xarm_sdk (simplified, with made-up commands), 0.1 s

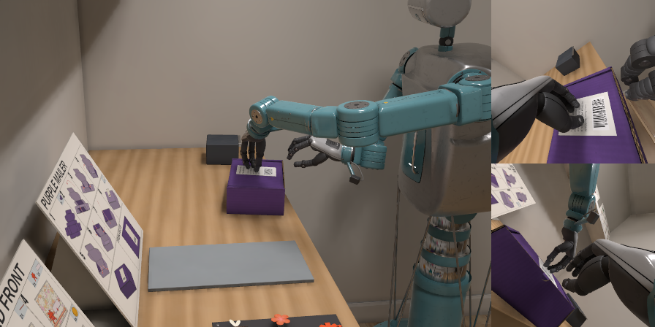R 474 4 117, 76 -33 -56, 60 1 80, 16, tips 14 31 124, 21 62 125, 4 62 125. L 590 -4 93, -4 -6 -100, -43 90 -4, 17, tips 14 -31 124, 21 -63 125, 4 -63 125. Base. Camera 638 1549 627, -1 -95 -32, -100 1 2
right.set_servo_cartesian([474.3, 3.9, 116.7, 124.8, 12.0, 74.6])
right.set_gripper_position(138)
right.move_thumb(14.4, 31.5, 123.9)
right.move_index(21.4, 62.1, 125.4)
right.move_middle(3.5, 61.9, 125.1)
left.set_servo_cartesian([590.3, -3.6, 92.9, -177.6, -3.4, -154.6])
left.set_gripper_position(149)
left.move_thumb(14.4, -31.2, 123.7)
left.move_index(21.0, -62.9, 124.8)
left.move_middle(3.5, -63.1, 124.7)
base.move(0.0, 0.0, 0.0)

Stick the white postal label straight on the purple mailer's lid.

right.set_servo_cartesian([474.4, 4.0, 115.8, 124.9, 12.0, 74.5])
right.set_gripper_position(134)
right.move_thumb(14.3, 31.4, 123.7)
right.move_index(21.4, 62.2, 125.4)
right.move_middle(3.5, 62.0, 125.1)
left.set_servo_cartesian([575.2, -1.8, 87.9, -178.0, -3.9, -154.7])
left.set_gripper_position(143)
left.move_thumb(15.4, -32.2, 123.7)
left.move_index(21.0, -61.9, 124.8)
left.move_middle(4.6, -62.8, 125.1)
base.move(-0.1, 0.1, 0.0)
